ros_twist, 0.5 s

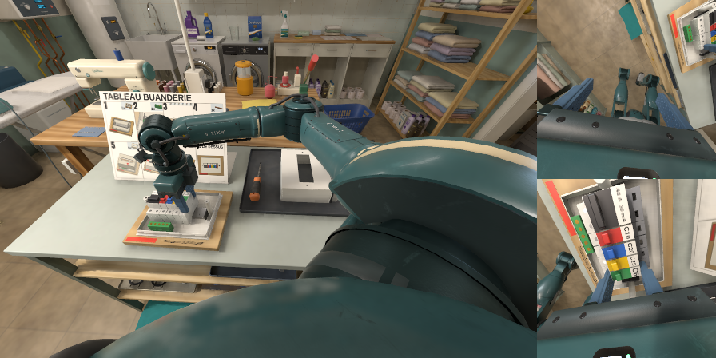R 482 -137 84, 1 2 -100, 66 -75 -1, 44. L 342 161 326, 0 0 -100, 0 -100 0, 110. Base. Head -45 44. Camera 87 -58 494, 51 -51 -70, -71 -71 0

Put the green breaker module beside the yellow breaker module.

right_twist: {linear: {x: 0.000, y: 0.000, z: -0.004}, angular: {x: 0.00, y: 0.00, z: 0.00}}
right_gripper: {position: 0.058}
left_twist: {linear: {x: 0.000, y: 0.000, z: 0.000}, angular: {x: 0.00, y: 0.00, z: 0.00}}
left_gripper: {position: 0.110}
cmd_vel: {linear: {x: 0.000, y: 0.000}, angular: {z: 0.000}}
head: {pan: 0.00, tilt: 0.00}
